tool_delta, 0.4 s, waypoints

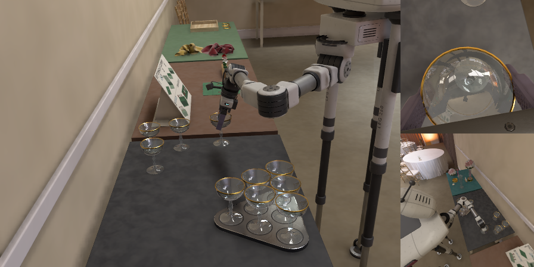R 43 684 1549, -32 95 2, 8 0 100, 90. Base. Camera 826, -2 43 90, 100 6 0

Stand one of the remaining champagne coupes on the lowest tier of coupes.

R476370426507499475495 B500500500
